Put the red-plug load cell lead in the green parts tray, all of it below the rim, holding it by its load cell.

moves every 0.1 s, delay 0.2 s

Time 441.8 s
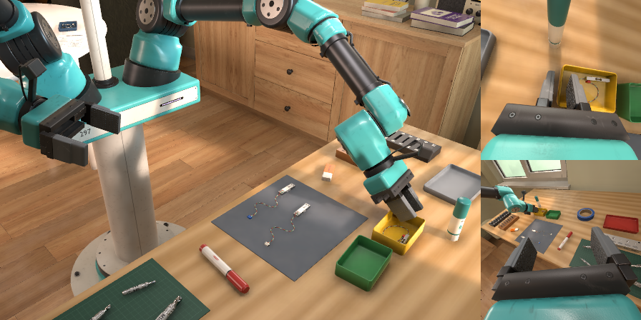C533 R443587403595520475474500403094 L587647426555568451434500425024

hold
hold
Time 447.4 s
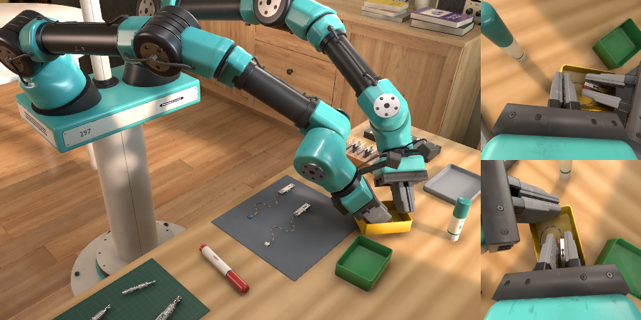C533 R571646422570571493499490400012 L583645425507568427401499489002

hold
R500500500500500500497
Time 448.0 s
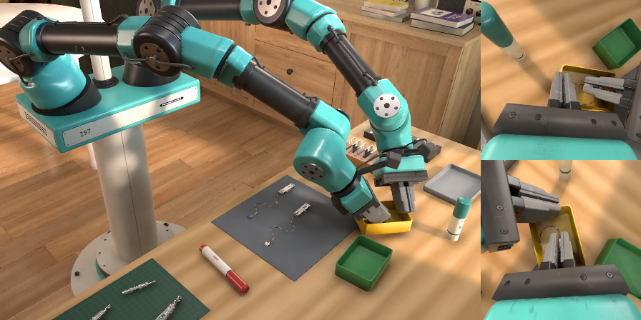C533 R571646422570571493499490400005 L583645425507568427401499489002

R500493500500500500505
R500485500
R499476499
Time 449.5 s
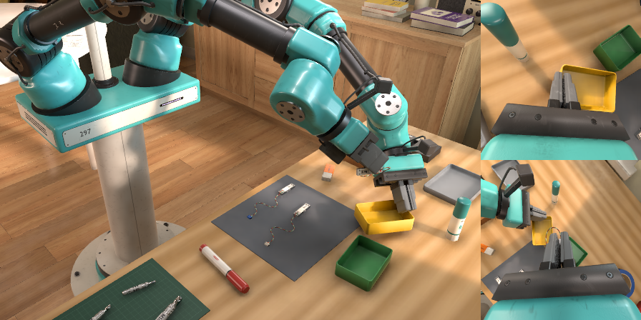C533 R558605410574567496519473406005 L584644425512564424401500484002

R481501473498498500500 L504497502494487498500
R481502474498498500500 L503499502496485498500
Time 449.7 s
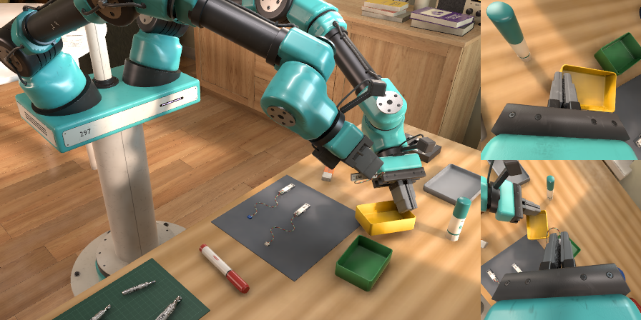C533 R554605404574567496521471407005 L584644426517560422403499477002

R483501476498499500500 L502500502498485499500
R487500483498499500500 L501500502500487500500
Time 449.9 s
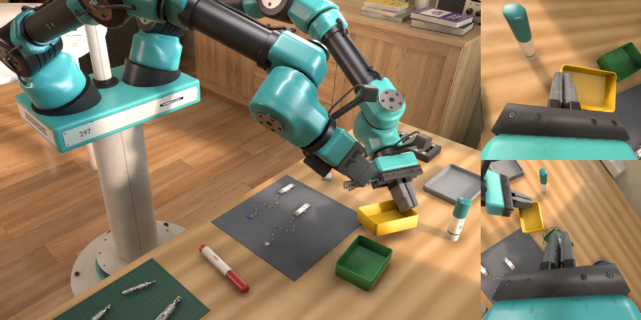C533 R550605398574567496522469408005 L585643426526556421405499468002

R493502490 L501500501501488500500
R495501493499500500500 L501500500502489500500
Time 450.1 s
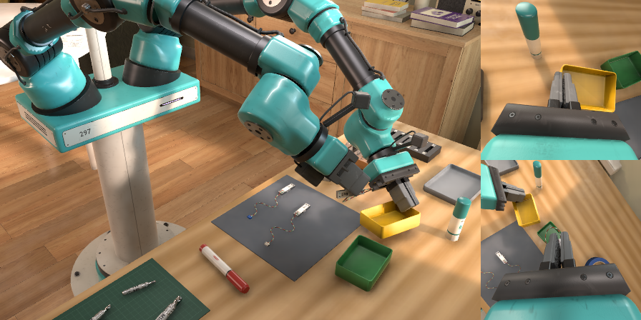C533 R546605393575566495523468408005 L586643427536554424410499457002

R497500495 L501501500503488502500
R499499498 L502501500505487503500
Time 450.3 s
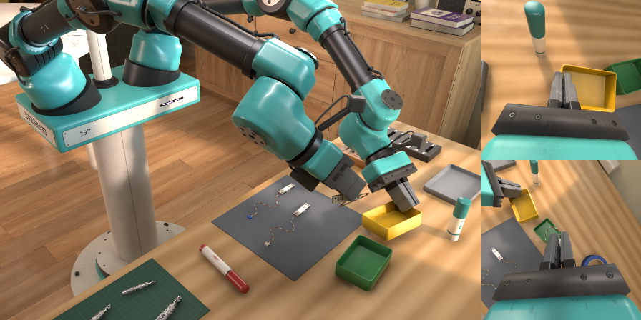C533 R544605391575566495524467409005 L586643427543555428414500449002

L503502499506488504500
L502502498505490505500
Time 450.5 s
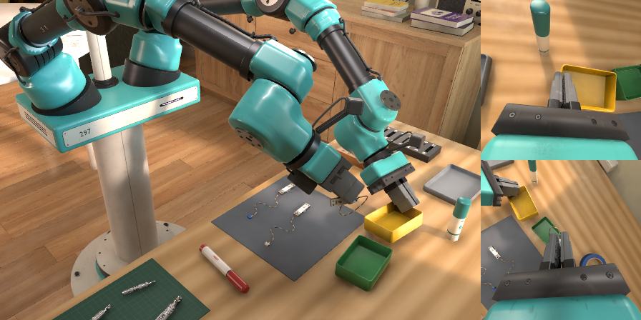C533 R543605390575566495524466409005 L586643427549556433419500441002

L501503499504492505500
L501502499503494504500
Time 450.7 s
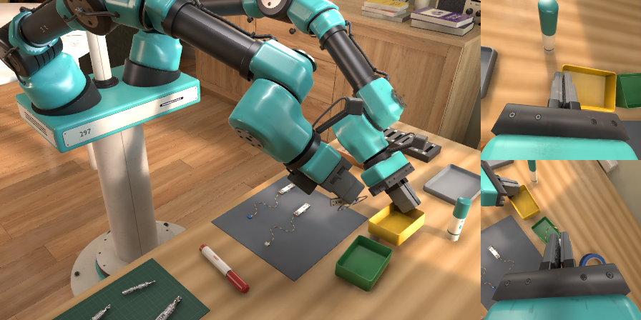C533 R543605389575566495524466409005 L587643427553561441425501434002

L501501499501496502500
hold
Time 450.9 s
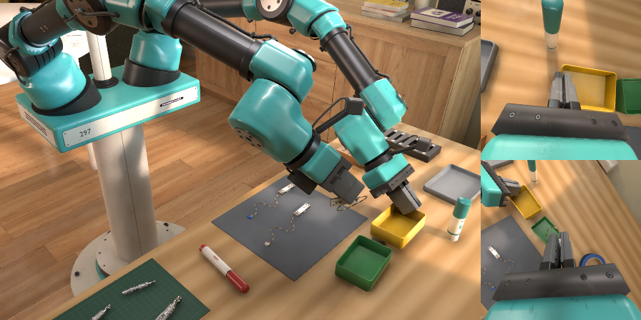C533 R543605389575566495524466409005 L587644426555565447430501429002

hold
hold
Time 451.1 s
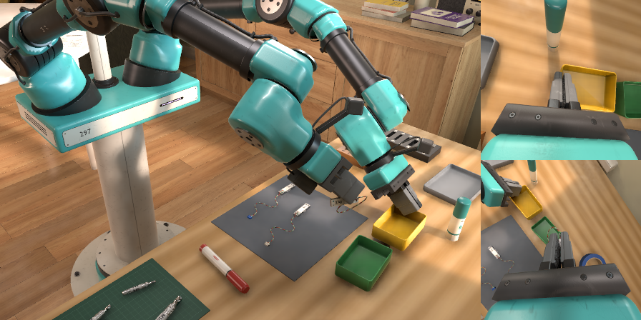C533 R543605390575566495524466409005 L587644426555566449432501427002

hold
hold
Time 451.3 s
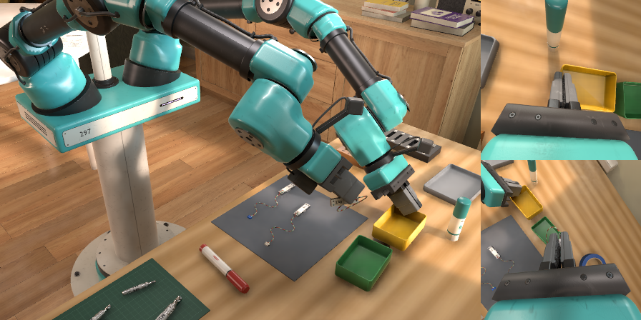C533 R543605390575566495524466409005 L587644426555566449432500427002

hold
hold
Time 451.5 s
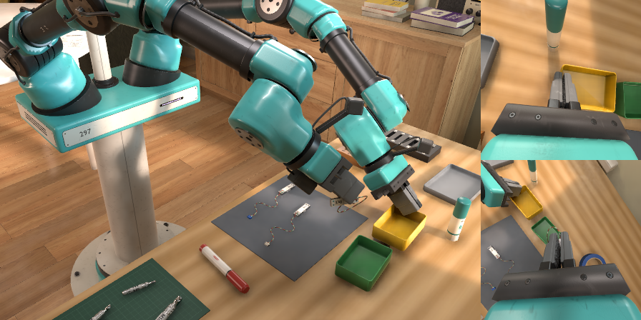C533 R543605390575566495524466409005 L587644426555566449432500427002

hold
hold
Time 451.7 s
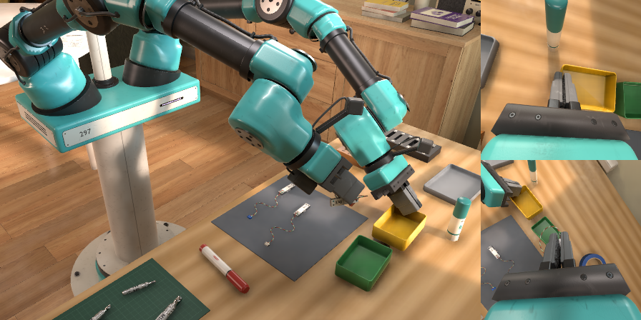C533 R543605390575566495524466409005 L587644426555566449432501427002

hold
hold
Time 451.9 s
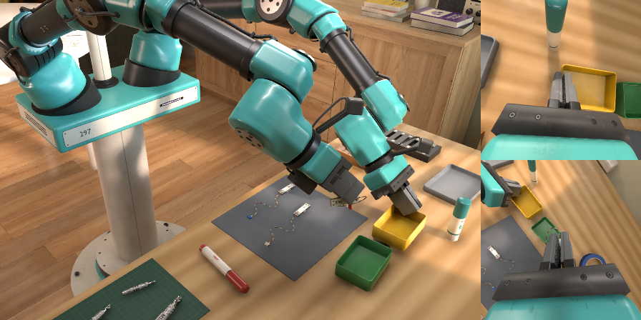C533 R543605390575566495524466409005 L587644426555566449432501427002

hold
hold
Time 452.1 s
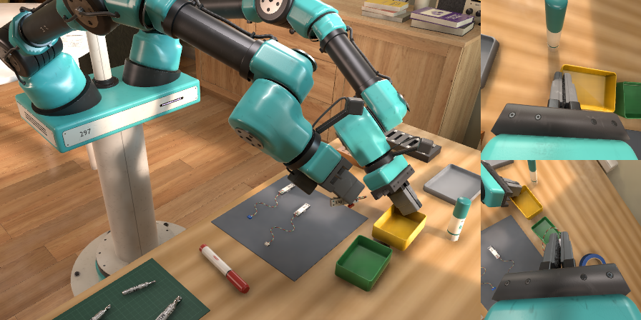C533 R543605390575566495524466409005 L587644426555566449432501427002

hold
hold
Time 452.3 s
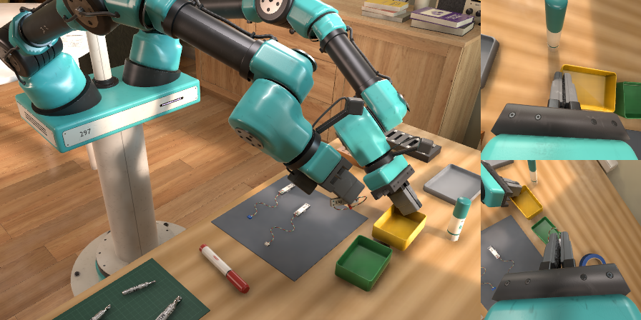C533 R543605390575566495524466409005 L587644426555566449432501427002

hold
hold
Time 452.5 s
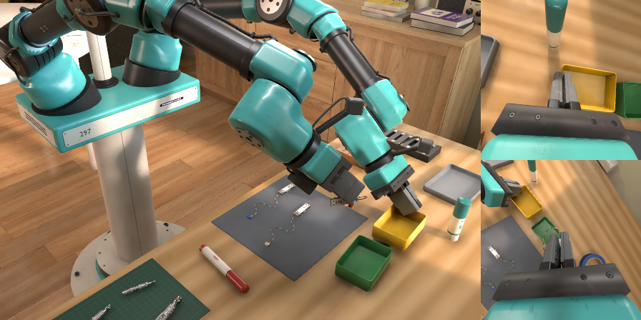C533 R543605390575566495524466409005 L587644426555566449432501427002

hold
hold
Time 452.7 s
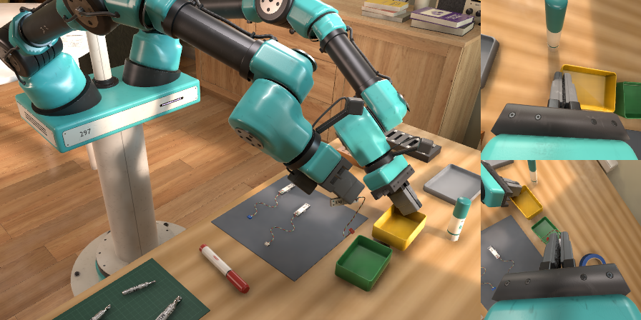C533 R543605390575566495524466409005 L587644426555566449432501427002

hold
hold
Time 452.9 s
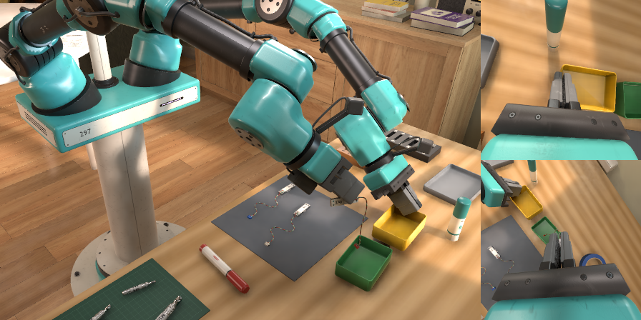C533 R543605390575566495524466409005 L587644426555566449432501427002

hold
hold
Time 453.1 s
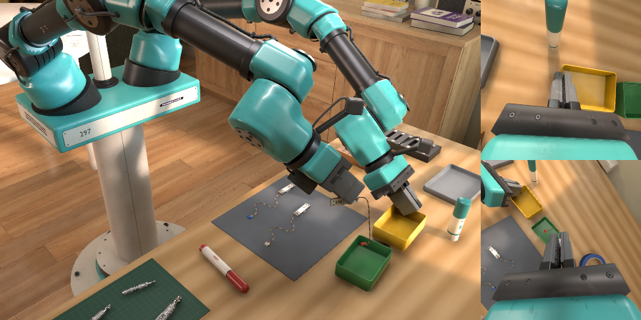C533 R543605390575566495524466409005 L587644426555566449432501427002

hold
hold
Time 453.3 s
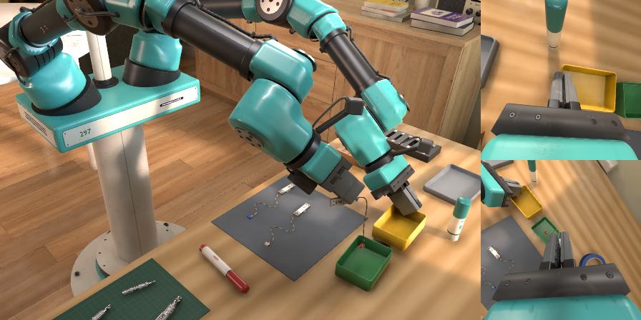C533 R543605390575566495524466409005 L587644426555566449432501427002

hold
hold
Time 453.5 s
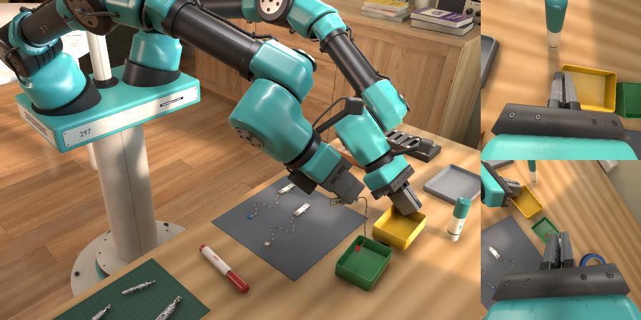C533 R543605390575566495524466409005 L587644426555566449432501427002

hold
hold
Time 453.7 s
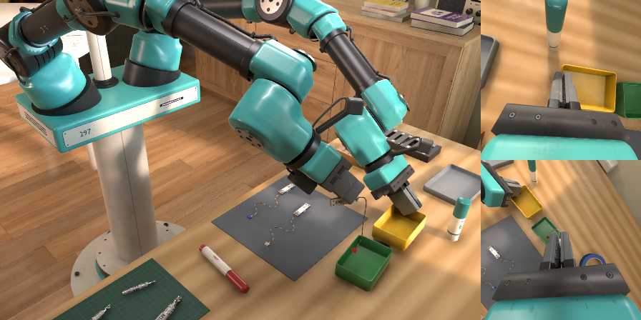C533 R543605390575566495524466409005 L587644426555566449432501427002

hold
hold
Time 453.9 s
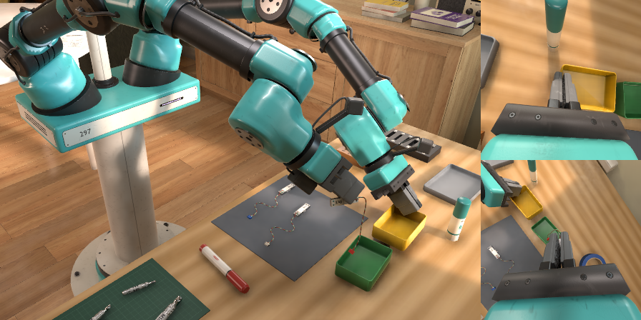C533 R543605390575566495524466409005 L587644426555566449432501427002

hold
hold
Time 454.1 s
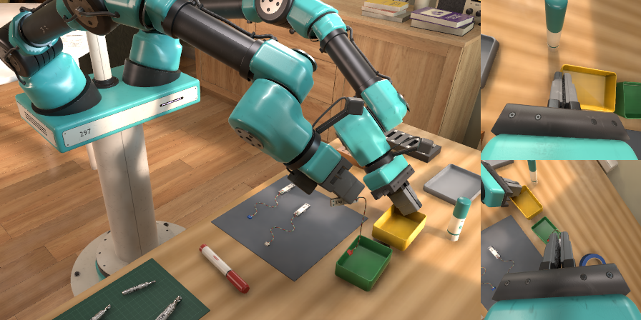C533 R543605390575566495524466409005 L587644426555566449432501427002

hold
hold
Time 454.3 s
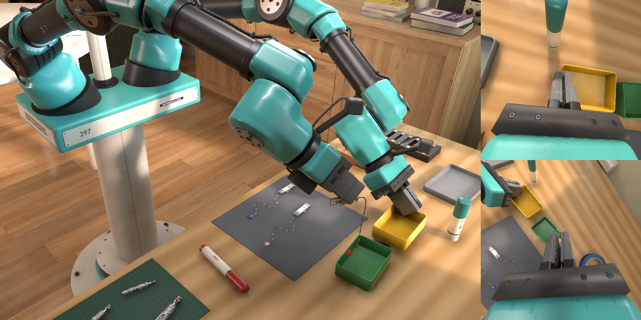C533 R543605390575566495524466409005 L587644426555566449432501427002

hold
hold
